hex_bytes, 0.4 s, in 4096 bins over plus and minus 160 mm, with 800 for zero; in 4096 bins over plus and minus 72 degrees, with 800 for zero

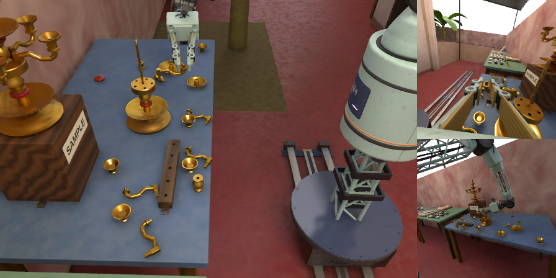R -87 549 999, 6 24 -97, -100 0 -6, 21. Base. Camera 784, 0 67 74, 100 0 0

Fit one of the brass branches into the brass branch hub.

7A79378188007EC80BFF9800800800
